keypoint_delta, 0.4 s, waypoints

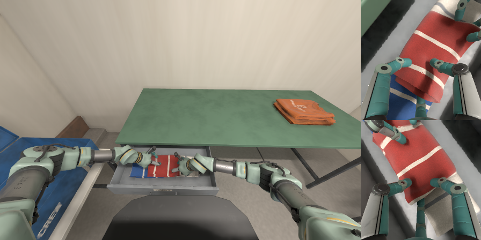R -13 729 354, -45 84 30, 83 27 49, 46, tips 0 -31 147, 27 16 147, -27 15 147. L -159 731 397, 48 83 29, 80 -28 -53, 45, tips 0 30 147, 27 -15 147, -27 -15 147. Base. Head 0 42. Camera 1462, 0 67 74, 100 0 0

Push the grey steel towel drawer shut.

R553494486509506495501502492t500500500i500500500m500500500 L431496492499503491493503499t500501500i500500500m500500500 B500500500
